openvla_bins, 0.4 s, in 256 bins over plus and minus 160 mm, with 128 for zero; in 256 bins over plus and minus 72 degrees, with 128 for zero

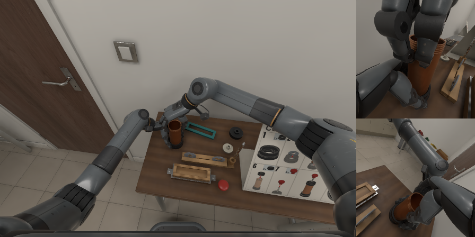R -15 38 678, 2 62 79, -100 6 -2, 47, tips 16 13 123, 26 76 124, 6 77 124, -14 43 56. L -10 99 774, 51 79 33, -65 61 -45, 63, tips 17 -1 124, 26 -78 125, 6 -82 125, -14 -43 56. Base. Head 0 53. Camera 698, 0 -61 -79

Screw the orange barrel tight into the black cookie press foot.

128 126 128 129 155 165 86 128 128 128 128 128 128 128 128 128 128 128 128 128 128 128 128 128 128 128 128 128 128 128 128 128 128 128 128 128 128 128 128 128 128 128 128
